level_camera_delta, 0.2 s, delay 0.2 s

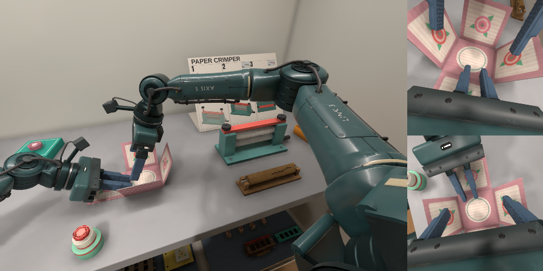R -187 321 364, -39 91 -13, -32 -1 95, 107. L -214 380 340, 76 55 34, 41 0 -91, 20. Base. Camera 396, 0 55 84, 100 0 0

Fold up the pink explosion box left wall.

R523460475525552498503 L468485491487501530558 B500500500
